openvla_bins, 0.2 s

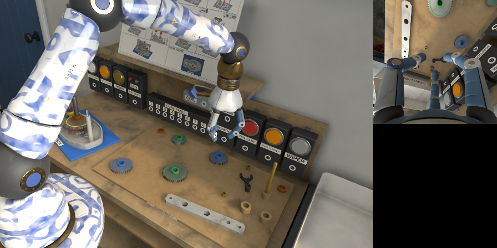R 97 25 834, -7 83 55, 63 -39 67, 42, tips 0 -29 146, 25 15 147, -25 14 146. Base. Camera 685, 7 -83 -55

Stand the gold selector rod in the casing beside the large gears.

163 137 123 128 129 129 76 128 128 128 128 128 128 128 128 128 128 128 128
